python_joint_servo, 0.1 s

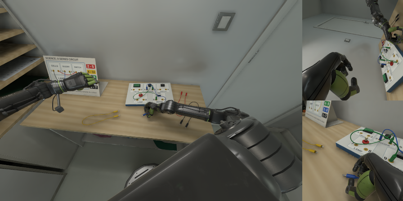R joints 12 53 -41 108 30 -35 71, 451 -196 24, 9 54 -84, 98 -17 -1, 10, tips 18 29 106, 18 64 108, 6 43 74, -10 40 66, -21 39 60. L joints 92 20 -125 48 29 63 26, 632 18 260, 45 -69 -56, 48 72 -50, 10, tips 18 -29 106, 18 -65 107, 7 -43 74, -10 -40 67, -21 -39 60. Torso joints 437. Base. Head -29 50. Camera 91 -39 641, 56 -31 -77, -49 -87 0
right.servo_j([0.204, 0.929, -0.718, 1.891, 0.528, -0.612, 1.235])
right.gripper.move(0.010)
right.move_thumb(0.018, 0.029, 0.106)
right.move_index(0.018, 0.064, 0.108)
right.move_middle(0.006, 0.043, 0.074)
right.move_ring(-0.010, 0.040, 0.066)
right.move_little(-0.021, 0.039, 0.060)
left.servo_j([1.613, 0.354, -2.187, 0.846, 0.503, 1.097, 0.454])
left.gripper.move(0.010)
left.move_thumb(0.018, -0.029, 0.106)
left.move_index(0.018, -0.065, 0.107)
left.move_middle(0.007, -0.043, 0.074)
left.move_ring(-0.010, -0.040, 0.067)
left.move_little(-0.021, -0.039, 0.060)
torso.move(0.437)
base.move(0.000, 0.000, 0.000)
head.move(-0.512, 0.874)

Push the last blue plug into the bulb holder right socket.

right.servo_j([0.306, 0.939, -0.835, 1.792, 0.691, -0.511, 1.061])
right.move_index(0.018, 0.064, 0.107)
right.move_little(-0.021, 0.039, 0.059)
left.servo_j([1.615, 0.356, -2.187, 0.850, 0.503, 1.095, 0.453])
left.move_index(0.018, -0.065, 0.108)
head.move(-0.511, 0.873)
